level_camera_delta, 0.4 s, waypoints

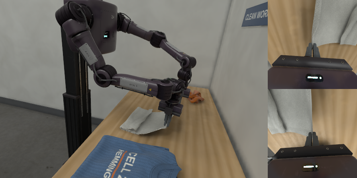R 201 457 724, -5 100 3, 89 6 -46, 3. L 313 457 953, -5 100 1, -92 -5 38, 4. Base. Camera 1372, 2 36 93, 100 -7 0

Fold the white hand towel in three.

R500468500500499500497 L500468500500501499497 B499500500
